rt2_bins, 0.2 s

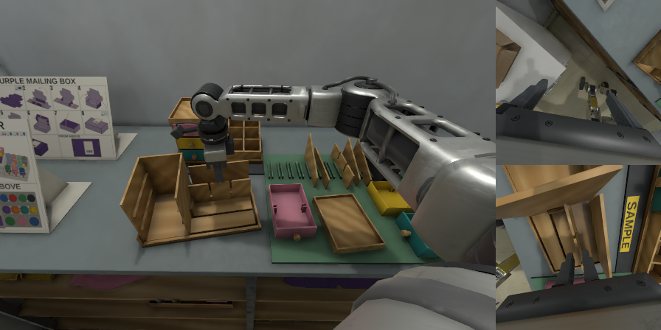R 499 -170 959, 0 0 -100, 93 -36 0, 16. L 401 339 1158, 0 0 -100, 0 -100 0, 110. Base. Head -30 41. Camera 113 -42 1343, 65 -37 -66, -49 -87 0

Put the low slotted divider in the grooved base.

0 125 120 133 128 128 110 217 128 128 128 128 128 128 0 128 128 128 128 128
